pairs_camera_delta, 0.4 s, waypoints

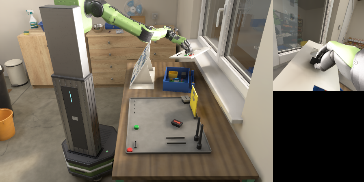R 384 -304 1626, 61 74 28, 34 8 -94, 13, tips 15 32 124, 23 60 126, 6 60 125, -10 43 56. Base. Camera 825, -2 -87 -49

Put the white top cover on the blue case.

position x=+0 y=+59 z=+6 rotation rx=+9.0 ry=+13.1 rz=+12.5 grip=-12 thumb thumb_x=+2 thumb_y=+18 thumb_z=-6 index index_x=-2 index_y=-10 index_z=-3 middle middle_x=+0 middle_y=-7 middle_z=-3 ring ring_x=+0 ring_y=+0 ring_z=+0 | base forward=+0 left=+0 turn_left=+0.0
